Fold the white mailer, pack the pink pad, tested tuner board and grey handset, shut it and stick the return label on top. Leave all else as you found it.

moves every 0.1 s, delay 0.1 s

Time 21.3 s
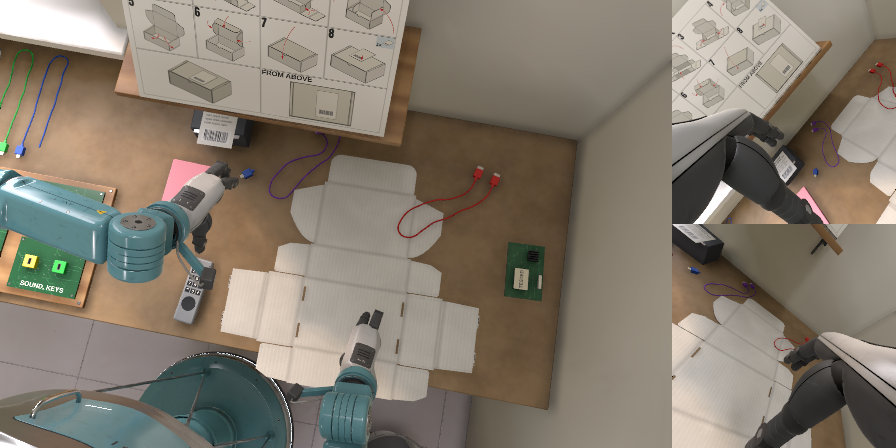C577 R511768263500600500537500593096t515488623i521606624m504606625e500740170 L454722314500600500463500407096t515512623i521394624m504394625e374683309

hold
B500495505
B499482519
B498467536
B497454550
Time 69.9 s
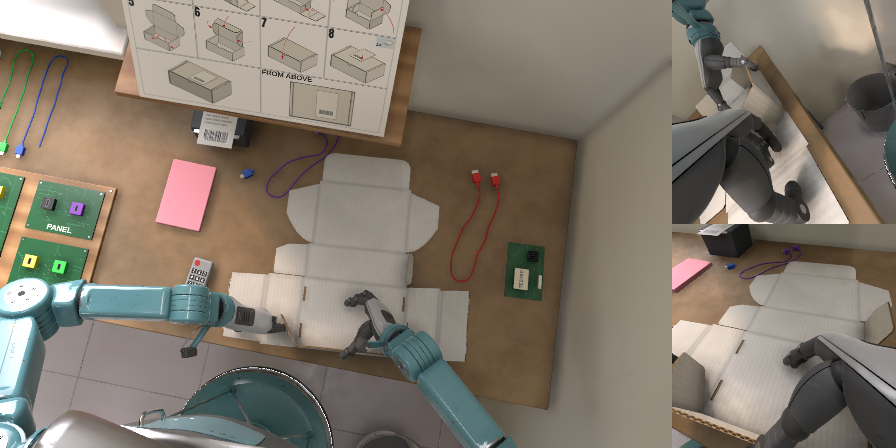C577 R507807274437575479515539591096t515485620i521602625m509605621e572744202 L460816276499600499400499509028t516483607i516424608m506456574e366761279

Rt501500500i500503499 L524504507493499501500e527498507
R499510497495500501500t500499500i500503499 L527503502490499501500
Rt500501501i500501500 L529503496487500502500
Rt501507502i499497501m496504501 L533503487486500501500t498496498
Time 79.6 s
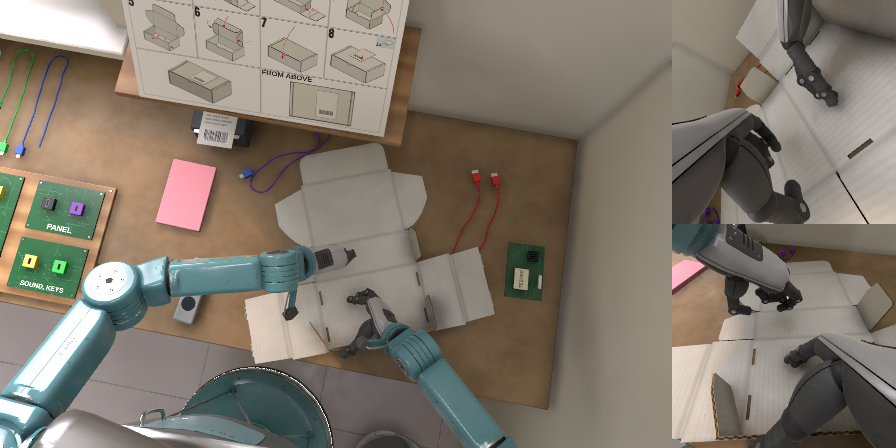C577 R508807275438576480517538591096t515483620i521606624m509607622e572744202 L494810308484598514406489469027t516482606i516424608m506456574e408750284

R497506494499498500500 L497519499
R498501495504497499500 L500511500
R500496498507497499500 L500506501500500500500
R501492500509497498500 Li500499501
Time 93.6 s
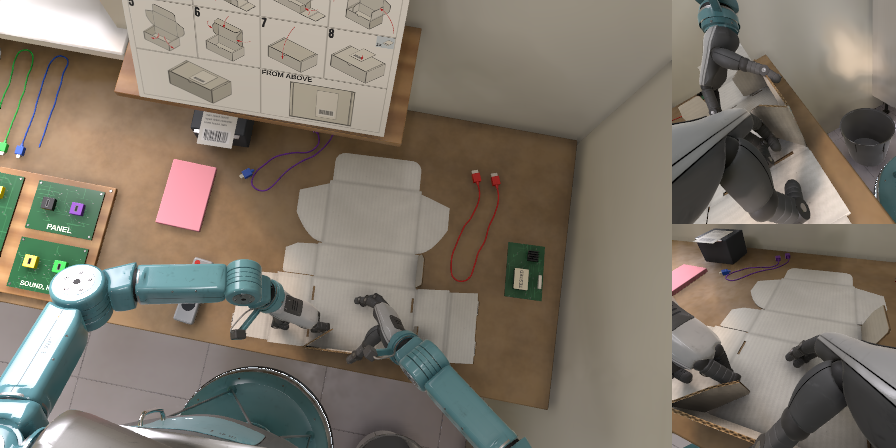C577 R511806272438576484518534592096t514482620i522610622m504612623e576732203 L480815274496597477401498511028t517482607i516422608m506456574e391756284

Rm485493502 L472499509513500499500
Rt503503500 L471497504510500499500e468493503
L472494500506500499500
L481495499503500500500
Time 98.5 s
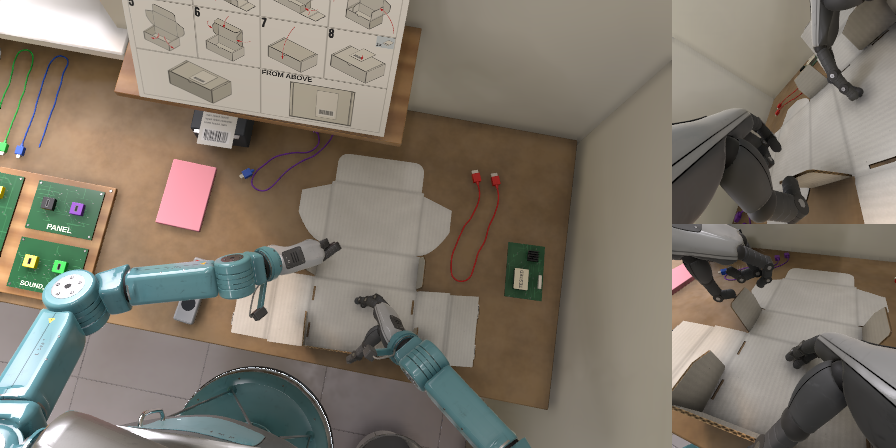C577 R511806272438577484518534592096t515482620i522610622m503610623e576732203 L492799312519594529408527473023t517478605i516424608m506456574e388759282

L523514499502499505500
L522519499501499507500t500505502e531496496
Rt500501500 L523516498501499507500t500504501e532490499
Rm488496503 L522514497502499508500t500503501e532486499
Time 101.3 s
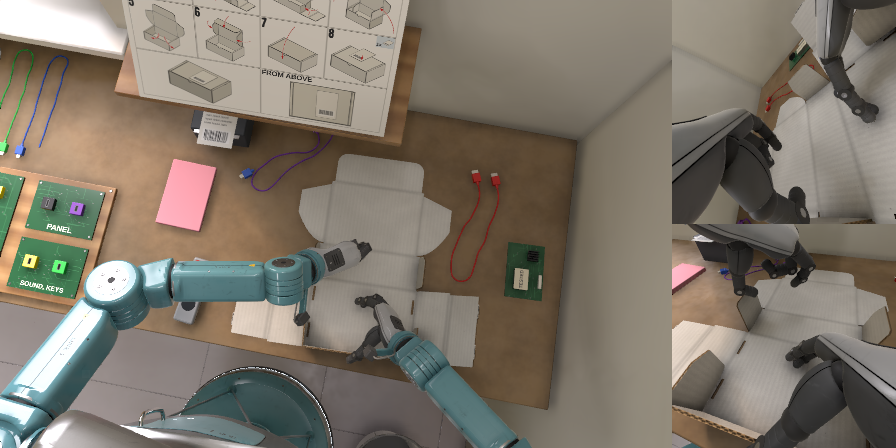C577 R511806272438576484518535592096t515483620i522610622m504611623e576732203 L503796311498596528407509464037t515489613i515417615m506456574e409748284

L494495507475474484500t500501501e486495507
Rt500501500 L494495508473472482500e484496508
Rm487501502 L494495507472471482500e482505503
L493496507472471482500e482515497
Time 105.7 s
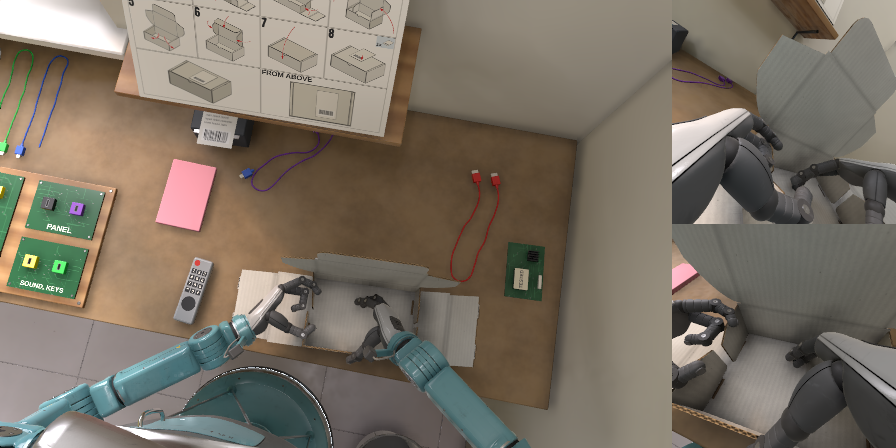C577 R511806272438576484519535592096t515483620i522610622m504611623e576732203 L491798282598515486486500401039t520490615i516417616m506456574e377789233

Lt492500500
R498517490 Lt491500500
R498511490 Lt490501500i495498500
R498503489m486501501 L499514502t490501499
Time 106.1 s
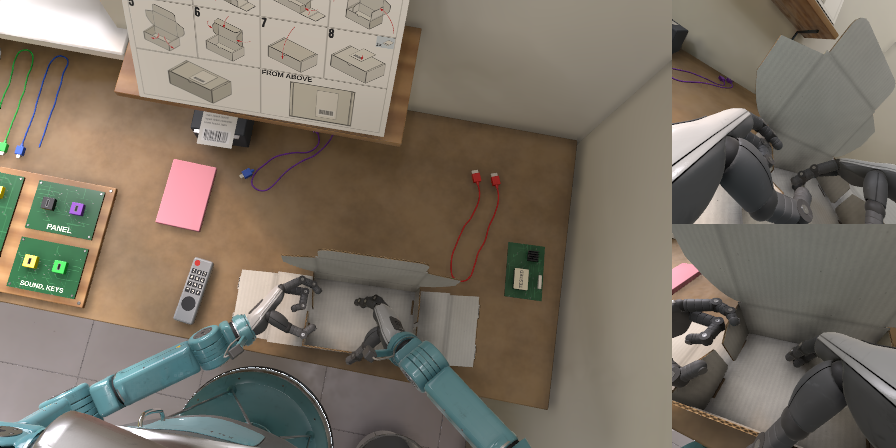C577 R511806272438576483518535592096t515483621i522610622m504613623e576732203 L491798282598515486486499401039t519490615i516415616m506456574e377789233

R499494488 Lt490501499
R501483489m489495501 Lt490500499
R504471492m495494500 Lt490501499i496498499
R509463495m506497500 Lt490501499i496499499
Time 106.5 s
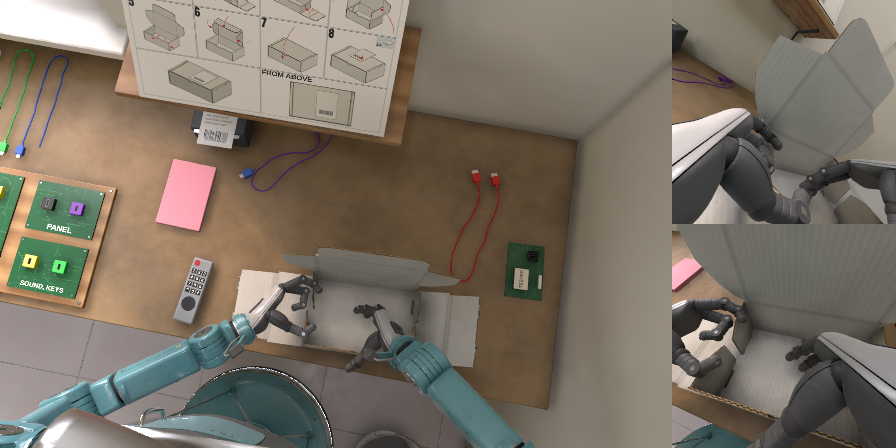C577 R511800267437574477518542589096t515483621i522610622m491613624e577728202 L492797282598515485485499401039t517490615i515415616m506456574e377789233

R515465495m510499500 Lt490501499
R515473497 Lt489501499i496499499
R509487499m507500500
Rm504500499
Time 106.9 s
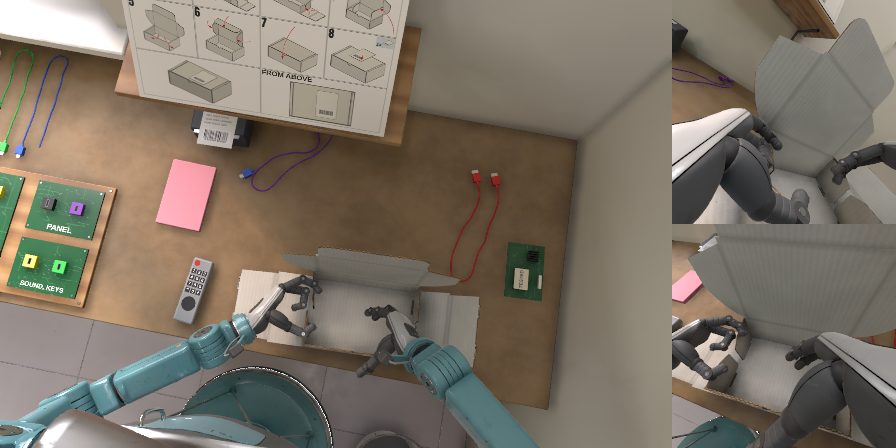C577 R516786265437574476518544588096t515484621i522610622m501611624e578713198 L492797282598515485485499401039t516490615i515416616m506456574e377788234

Lt489501499
hold
R500501500
R502501501t500503501i500499501m500498501
R517501502501503495500t500508503i499494503m500492502 Lt488501499
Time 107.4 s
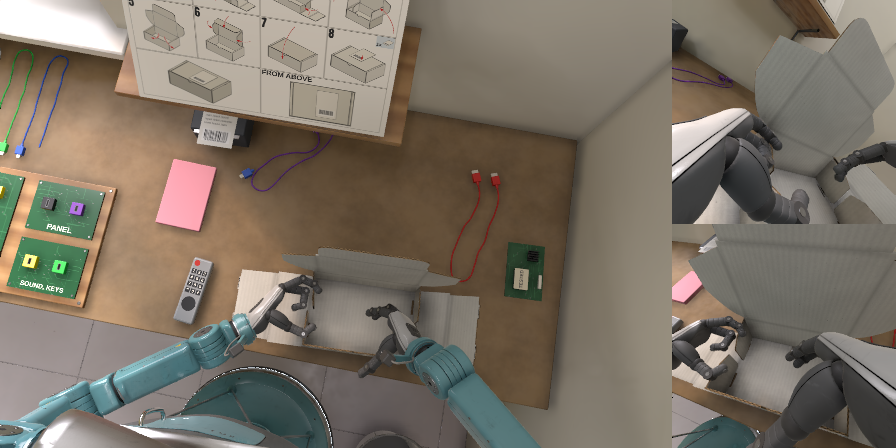C577 R516786265436573476518544588096t515484621i522610622m504611623e578712198 L492797282598515485485498401039t516490615i515416616m506456574e377788234

R537500504503507490500t500511503i499488503m500488502
R558496512508511485500t500509502i500488502m500489501
R575492521513515482500t500506501i500492501m500491501 Lt488501498
R587482525518515480500i500491500m500489500
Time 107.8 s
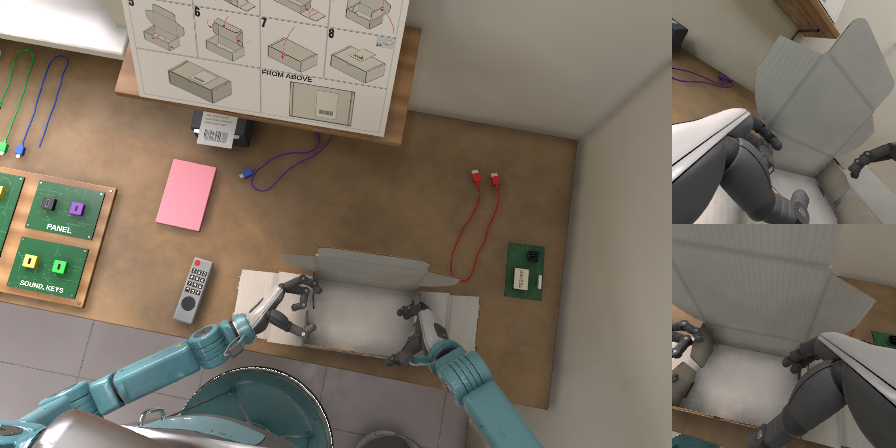C577 R535785270447584490535532588088t515495624i521597625m504599625e577703195 L492797282598515485485498401039t516490615i515416616m506456574e377788234

R592472524522513479500i500487500m500487500
R588463518523509480500t500505500i500488500m500488500
R579459511522504481500t500510500i500488500m500488500
R562461503518497484500t500512500i500493500m500489500
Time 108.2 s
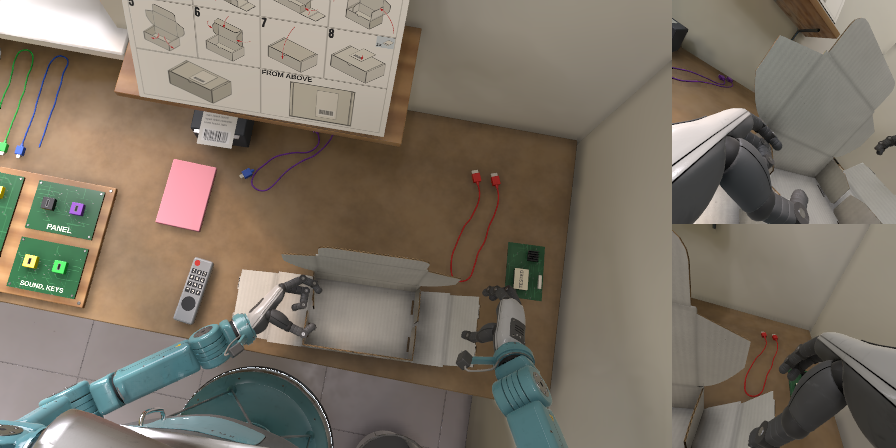C577 R573773279474593525553492585069t515499624i521583625m504584625e573693187 L492797282598515485485498401039t515490614i515416616m506456574e377788234

R544468496513491488500t500511500i500495500m500495500 Lt488502499
R522482491506486493500t500511500i500496500m500497500 Li497499500
R503496489500481497500t499500500i500499500m500500501
R485511488493478501500t500507499i500493499m500495499
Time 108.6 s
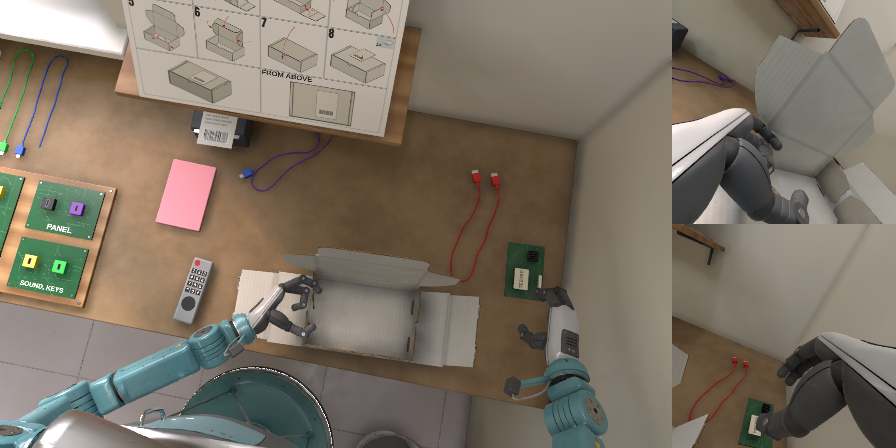C577 R588761277483592536537472589048t515513625i521576625m504576625e569685183 L492797282598515485485498401039t515490615i515416616m506456574e377788234

R474522487488478504500t500501500i500499500m500499500
R475527485485481504500t500505500
R483528484484484503500t500507500i500497500m500499500
R490527488485488502500t501518497i500489498m500494499 Lt487501499
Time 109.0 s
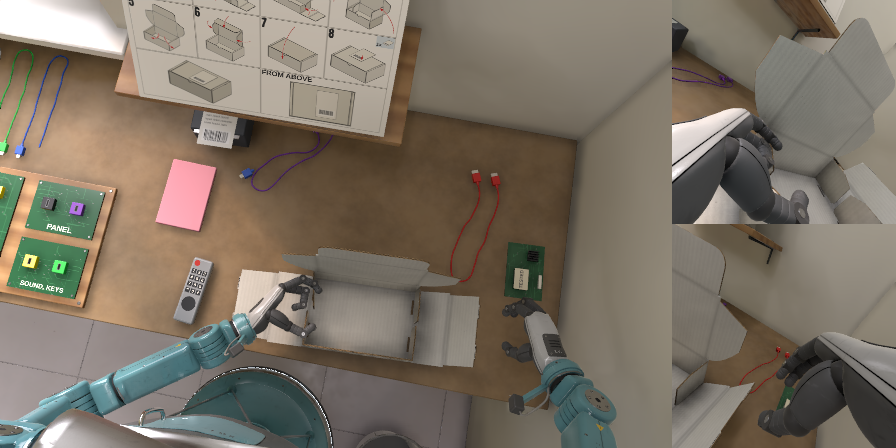C577 R579770270472595513509489599043t515516624i521574625m504574625e568676197 L492797282598515485486498401039t515491615i515416616m506456574e377788234

R495525493488492501500t500502500i501500500m500499500 Lt487502499
R498522497493496501500t500496501i500505501m500503501 Lt487502498
R500520499i500507501m500504501 Lt487503498
R501526500500500499500m500502500
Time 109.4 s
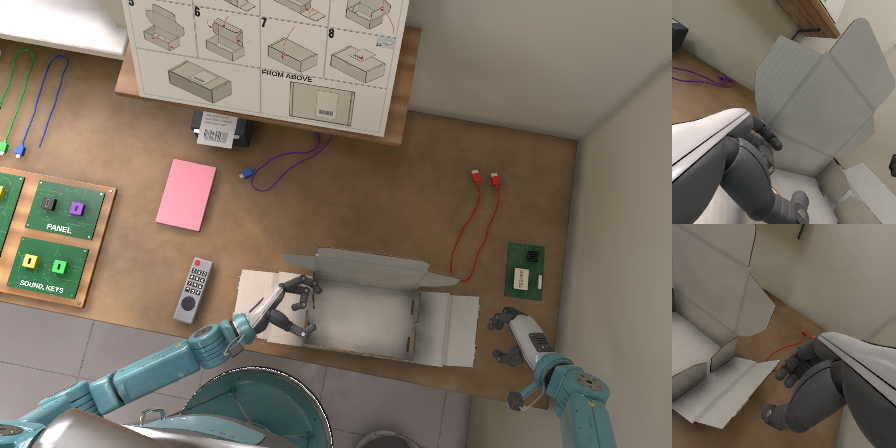C577 R576780266469595496499504600037t515521624i521573625m504574625e569678209 L492797282598515485486498401040t515491615i515416616m506456574e377788234

R501534500502499498500 Lt487503498
R499538499504497497500 Lt487503498
R498536498506496495500 Lt487504498
R498527499506496494500
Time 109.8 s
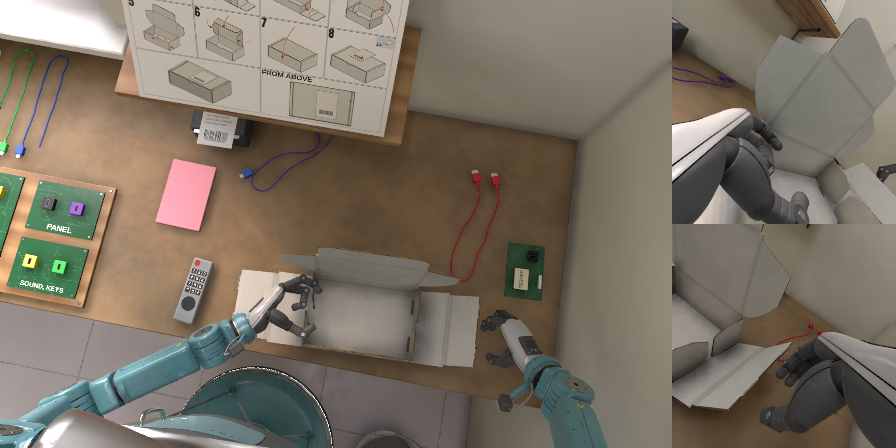C577 R576794266472596499496500600040t515519625i521575625m504575625e574689207 L492797283598515485485498401041t515492614i515417616m506456574e377788234

R498518499504497495500 Lt487504498
R498509500502498498500 Lt487504498
R499504500 Lt487504498
Li497498500
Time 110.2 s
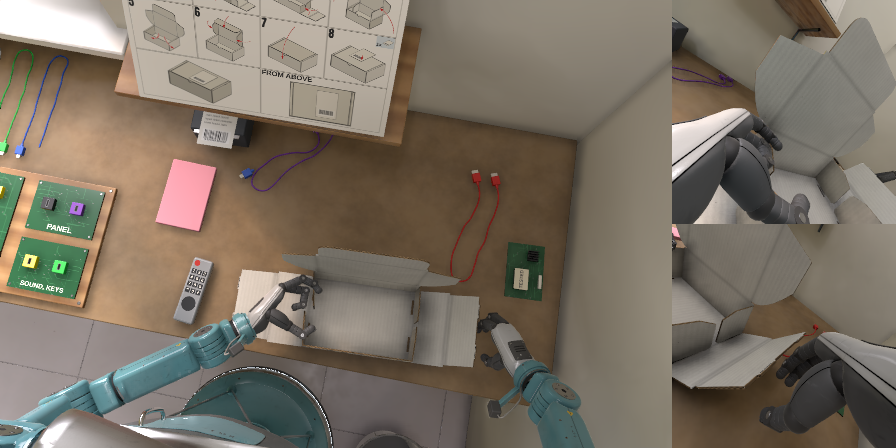C577 R575800265477597503492495600040t515519625i521575625m504575625e576697202 L492797282598515485485497401043t515494614i515417616m506456574e377788234

Lt486504498
R500500501
R495494502502495503500
R486487504506487507500 L497517499
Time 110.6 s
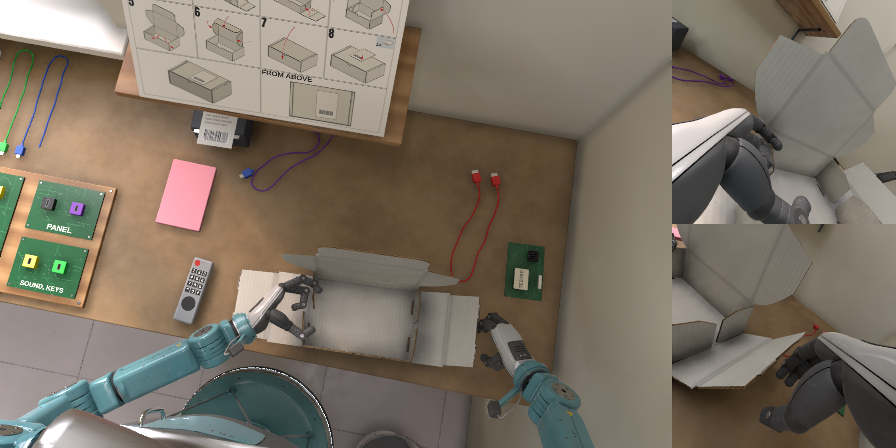C577 R575800265477597503491495599040t515519625i521575625m504575625e576698202 L492797282598515485485497401045t515496614i515416616m506456574e377788234

R471479508514473512500 L497517498
R459474511522461515500 L498517497
R461481511525460513500 L498517498i498499499
R471493510524465508500
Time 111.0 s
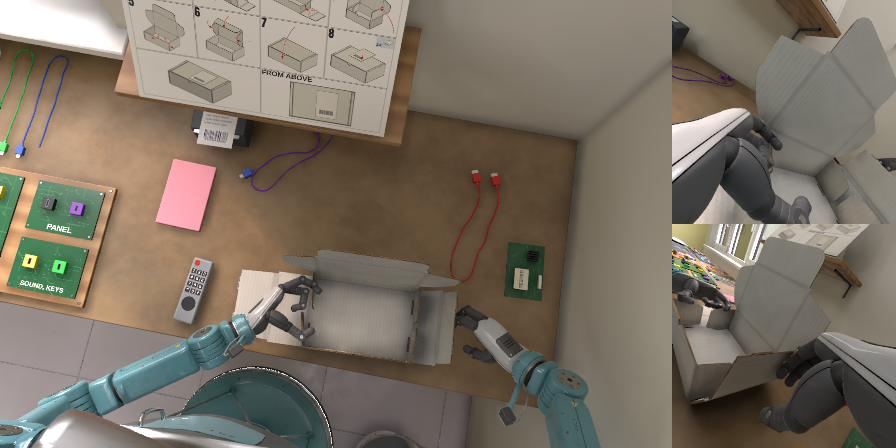C577 R561790269458590511454468583040t515519625i521574625m504575625e577702202 L491797282598515485485497401046t515497614i515416616m506456574e377788234

R478501509524469505500
R479504510524471504500e490576500
R471508512526470502500e486565515
R463512515529471498500
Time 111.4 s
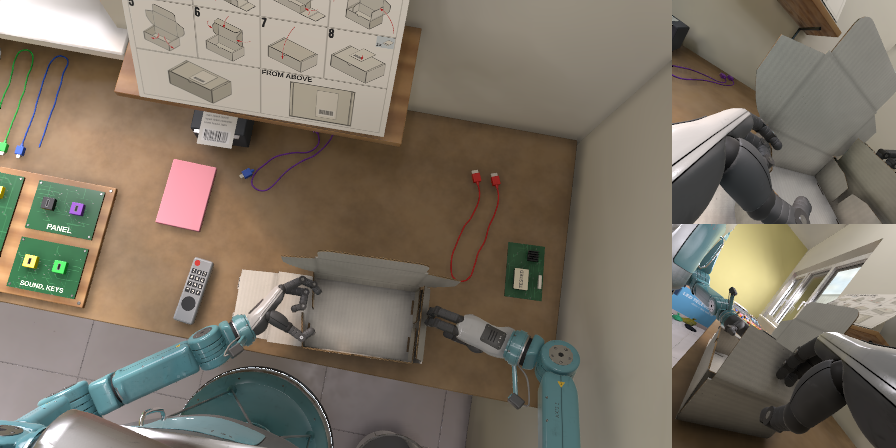C577 R551790273444580520429441538040t515519625i521574625m504575625e576730199 L491797282598515485485496401046t515497614i515415616m506456574e376788234

R470511511524480490500
R484507505517492483500i500502501 Lt486502497
R493505500512500481500
R495506499509503483500i500503501
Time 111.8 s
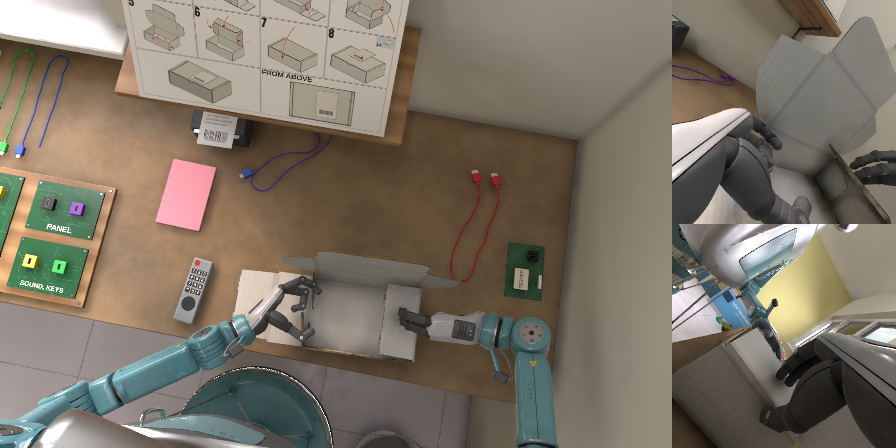C577 R540793277452581533414449501040t515519625i521574625m504575625e573740203 L491797282598515485485496401046t515497614i515416616m506456574e376788234

R496505500505503490500 Li497500500
R498503500502502496500 Lt485502498
Ri501501500
hold
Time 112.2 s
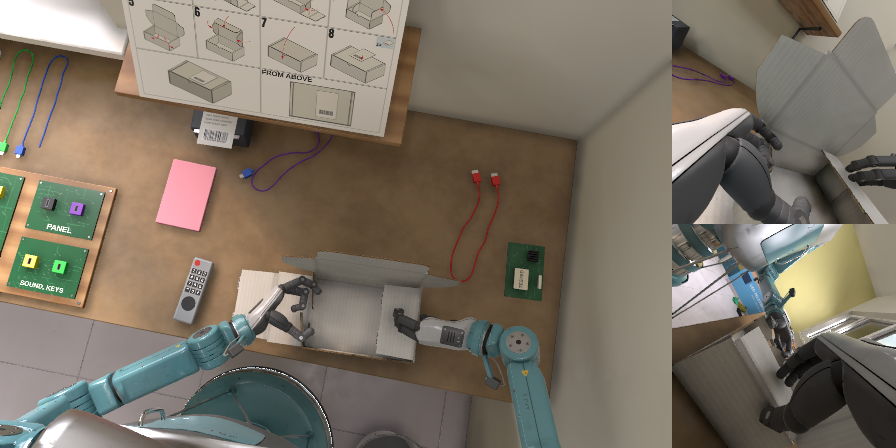C577 R540794277464584540408460501041t515519625i521576626m504575625e576732199 L491797282598515485485496401046t515497613i515416616m506456574e376788234

R501502501500500500500t500504499i501496499m500498500
R500506501503501498500t500506499i500494499m500495500 Lt485502498
R499511502506502495500t500505500
R500514502508503492500t500499500m500495500
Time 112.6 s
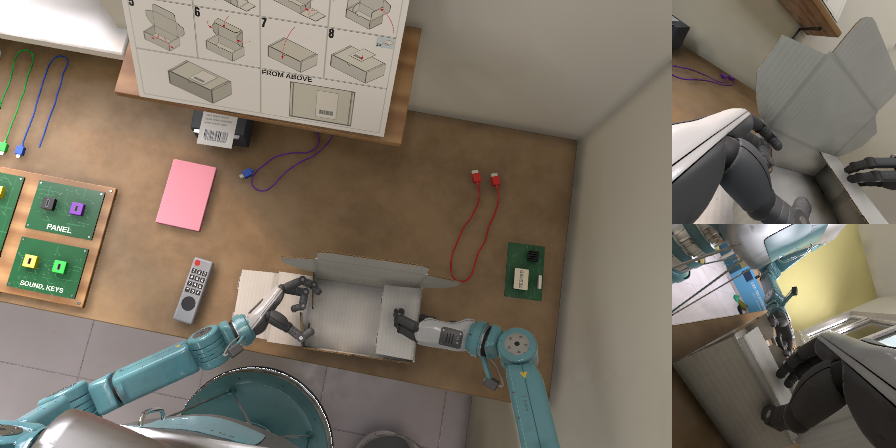C577 R539796277466584543408462501036t515522624i521575625m504571625e576731199 L491797282598515485485496401046t515497614i515416616m506456574e376788234

R500514502508504491500i499500500m500495500
R501514502507505491500i500501500m500495500
R502513503507504492500m500495500 Li498499500
R502513502506503493500t501507499i500495499m500498499 Lt484502498
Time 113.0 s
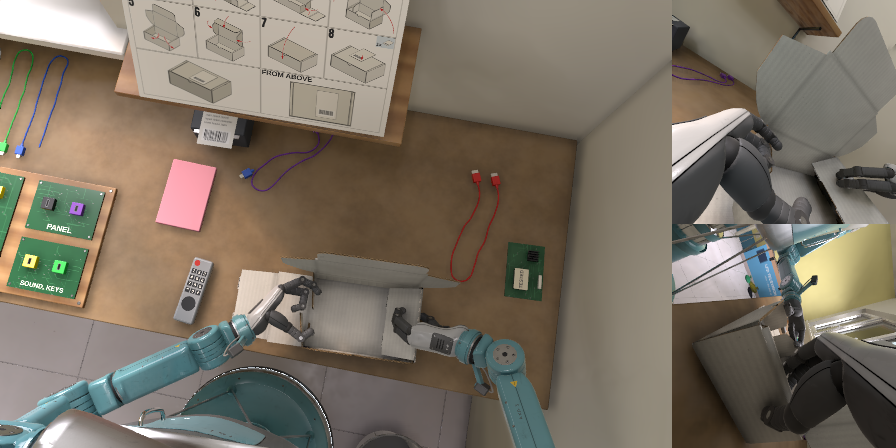C577 R540801278479582554404473502034t515521624i521574625m504566625e576728197 L491797282598515485485496401046t515498614i515416616m506456574e376788234

R501513502506503495500
R502512502506503495500t500507499
R502511501506503495500i500496500m500498500
R501509500506503495500t500505500i500496500m500497500
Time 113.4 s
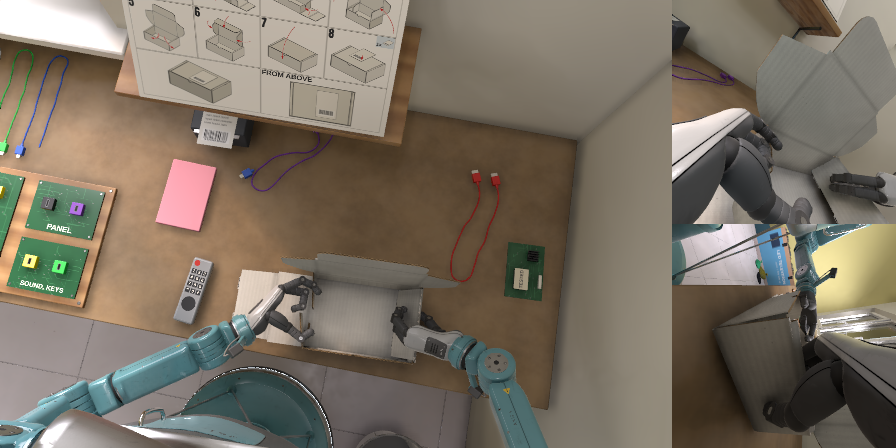C577 R541805279488578562402481504026t515527623i521570625m504565625e576729195 L491797282598515485485496401047t515498614i515416616m506456574e376788234

R501507499505503496500t500505499i500495499m500495499
R502506499504503496500t501506499i500495499m500494499 Li497499500
R503505500504503496500t501507498i500495499m500494498 Lt483502498
R503504500503503497500t501507498i500495499
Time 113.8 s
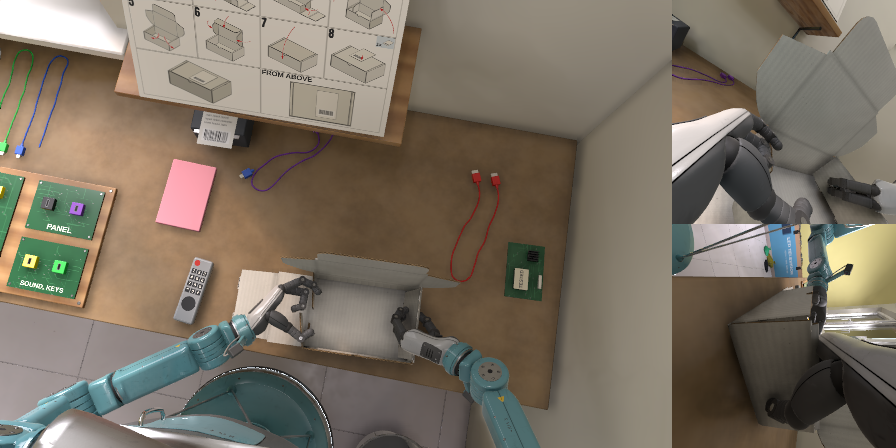C577 R541807279495573568401487507018t515531623i521565624m504562625e576729193 L491797282598515485485496401047t515498614i515416616m506456574e376788234

R503504500502502498500t501507498i500495499m501494498
R503503500501500500500t501507499i500495499m501493498
R503501500501497503500t501507499i500494499m501492498 Lt482501497
R503499500501496505500t502509498i500493499m500492497
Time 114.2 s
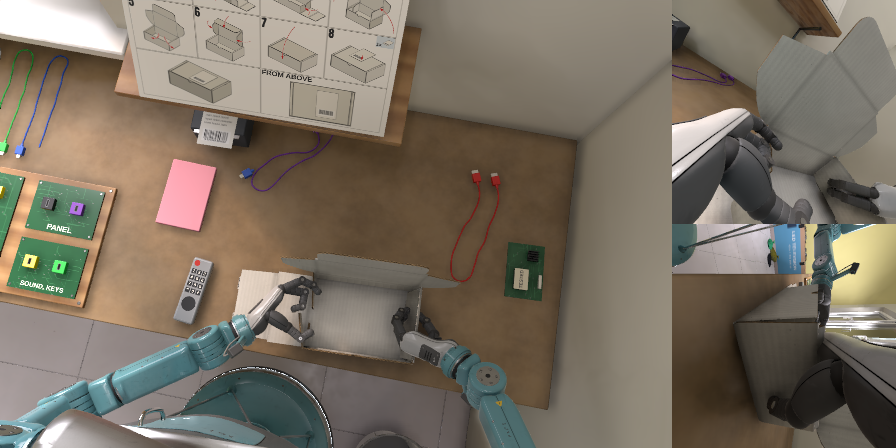C577 R542808279497571570401488508014t515534623i521564624m504562625e575730191 L491797282598515485485496401048t515499614i515416616m506456574e376788234

R504498500500495505500t502511497i500492498m500490497
R503497501500496504500t502512496i500490497m500489496
R503496502501497503500t501514496
R503496502t501515495i499489497m501489495 Lt483501498
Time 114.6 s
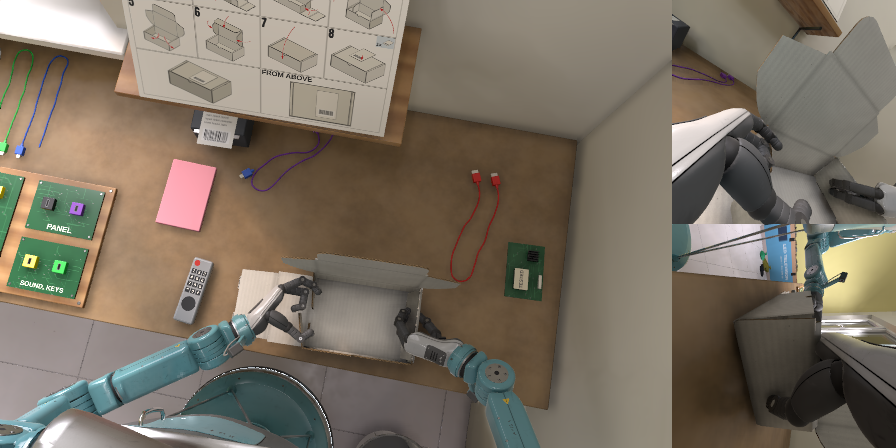C577 R542807279489571570402482502012t516534623i521563624m504561625e575732191 L491797282598515485485496401048t514499613i515416616m506456574e376788234

R502496502t501516495m501488495 Lt484501498
Rt501516494i499488496
hold
Rt501518494i500488496m500487494
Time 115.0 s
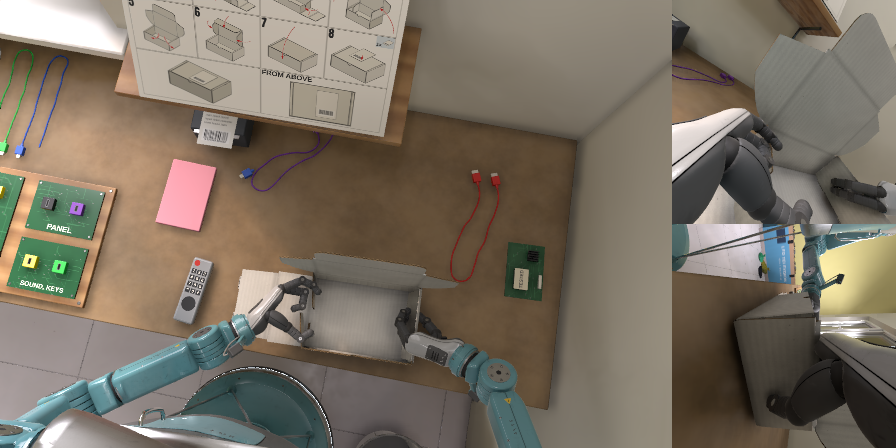C577 R542806279488570570402482501011t516535623i521562625m505560626e575731191 L491797282598515485485496401048t515500614i515416616m506456574e376788234

Rt501519493 Lt485501498
Rt501520492i499487495m500487493
R502502502500503498500t501521492i499486495m500489495
R500508502499507493500t501516494i499489496m500490495
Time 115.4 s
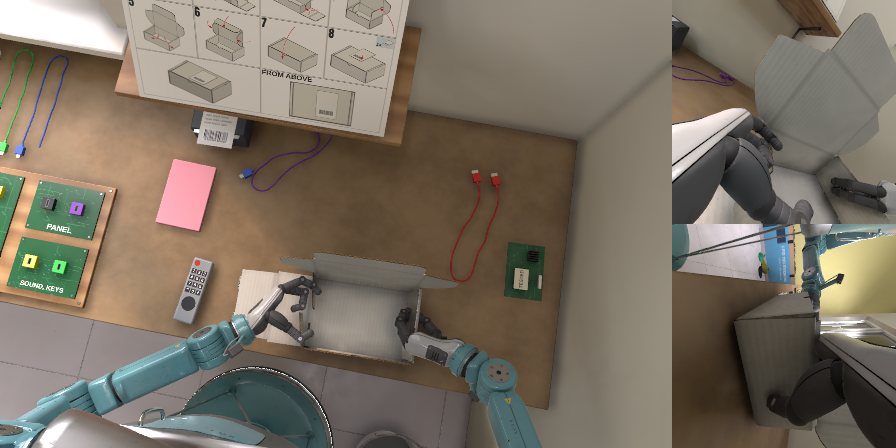C577 R542806279489570570402482502010t516535623i521561624m504560626e575731191 L491797282598515485485497401049t515500614i515416616m506456574e376788234

R500508502499507493500t501511496i499492497m500492496 Li498499499
R500504501500504496500t500506498i499497499m500494497
Rt501506498
Rt501505499i500499500 L499516500
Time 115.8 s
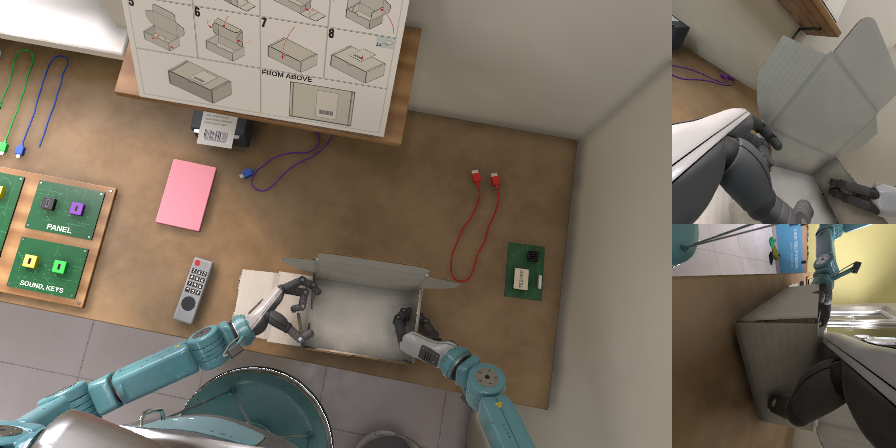C577 R542808279500571570401490510009t514535623i521560624m504559625e575729191 L491797282598515485485496401049t516500614i515416615m506456574e376788234

Rt501504499i501500500
Rt502510498i500496499m501492497
Rt504522492i500488496m501488495
R502502501500500501500t505530486i499482492m501485493 Li497498500
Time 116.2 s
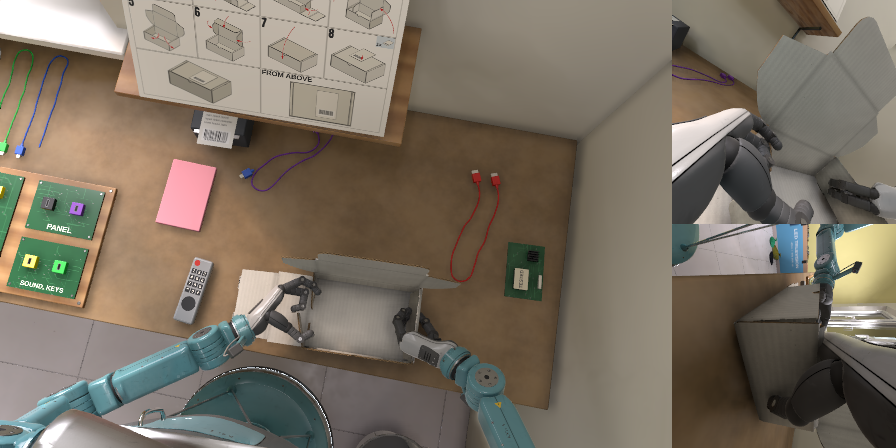C577 R542808279500571570401490510009t514535623i521560624m504558625e575729191 L491797282598515485485496401049t516500614i515416615m506456574e376788234

R502501501500498503500
R502500501500496505500t505530485i499483492m501484492
R501498501501495506500i499484493 Li497499500
R501496501501495506500t504526488i499486494m501485493
